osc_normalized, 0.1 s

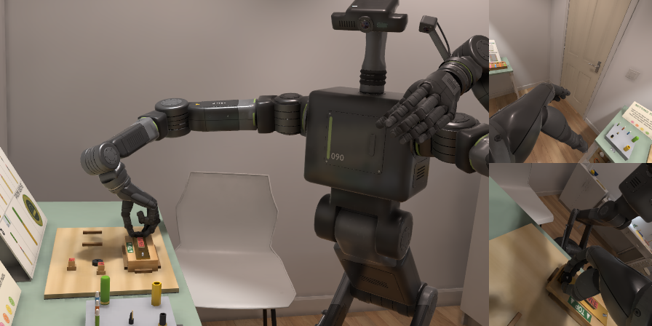R 388 -427 839, 0 0 -100, -89 46 0, 19, tips 15 28 125, 24 63 125, 6 62 125, -10 40 66, -21 39 59. L 468 225 1211, 43 -60 -68, -86 -50 -10, 96, tips 15 12 123, 21 -106 124, 4 -106 125, -13 -107 122, -28 -104 102. Camera 1345 561 1320, -80 -56 -21, -59 81 7

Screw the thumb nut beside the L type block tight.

[0.003, -0.001, -0.004, 0.001, -0.001, -0.263, 0.95, 0.007, 0.036, -0.010, 0.000, -0.023, -0.005, 0.000, -0.018, -0.004, 0.000, 0.000, 0.000, 0.000, 0.000, 0.000, 0.004, -0.001, -0.001, 0.000, 0.000, 0.000, -1.00, 0.000, 0.000, 0.000, 0.000, 0.000, 0.000, 0.000, 0.000, 0.000, 0.000, 0.000, 0.000, 0.000, 0.000, 0.000]
